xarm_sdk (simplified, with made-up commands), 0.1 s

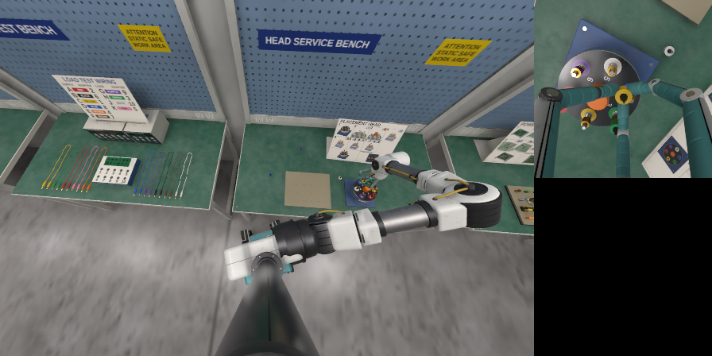R 228 -681 166, 2 -1 -100, 93 -38 2, 12, tips 0 -12 199, 11 6 199, -11 7 199. Base. Camera 28 -27 1180, 35 -9 -93, -26 -96 -1
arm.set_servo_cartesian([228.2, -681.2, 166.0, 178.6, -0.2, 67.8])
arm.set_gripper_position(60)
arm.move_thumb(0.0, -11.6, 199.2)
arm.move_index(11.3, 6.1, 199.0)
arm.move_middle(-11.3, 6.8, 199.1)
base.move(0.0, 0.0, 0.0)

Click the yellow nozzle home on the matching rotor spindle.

arm.set_servo_cartesian([190.3, -739.7, 171.6, 178.7, 0.1, 67.8])
arm.set_gripper_position(0)
arm.move_thumb(0.0, -4.7, 197.1)
arm.move_index(0.3, 2.1, 195.0)
arm.move_middle(-1.5, 1.0, 195.3)
base.move(0.0, -0.1, 0.0)
